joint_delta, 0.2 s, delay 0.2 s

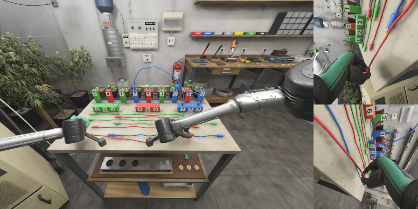R joints 113 22 -123 114 -127 100 -101, 472 -153 47, 0 -71 -71, 100 0 0, 1, tips 15 35 124, 17 58 126, 7 44 63, -10 41 57, -22 41 51. L joints 102 73 -114 125 24 -86 49, 473 385 47, 0 71 -71, -100 0 0, 1, tips 17 -36 123, 16 -60 125, 6 -45 63, -10 -43 56, -22 -42 51. Torso joints 242. Base. Head 0 28. Camera 148 0 450, 81 0 -58, 0 -100 0

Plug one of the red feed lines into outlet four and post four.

R502502520496511503518499t502513496i502485495m500501499r500502499l500501499 L506510515502515507515499t501490497i502511497m500500500r500500499l500500500 B500500500
